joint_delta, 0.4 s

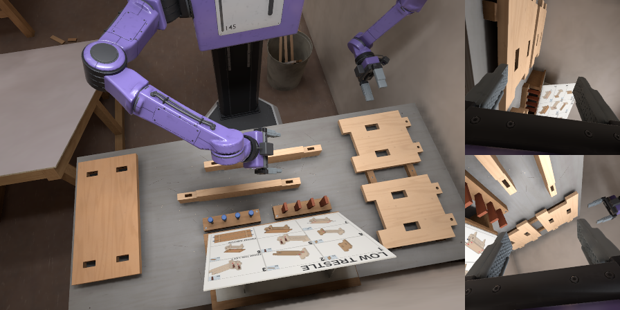R joints 104 34 65 92 -23 -56 -26, 516 -12 262, -10 66 -74, -94 19 29, 94. L joints 109 72 -25 114 141 -115 111, 295 452 108, 99 -4 -14, 14 -1 99, 94. Torso joints 766. Base. Camera 819 -171 1031, -39 4 -92, 20 98 -4

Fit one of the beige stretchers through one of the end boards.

R494515518498296330585500 L500500501500500500500500 B500500500
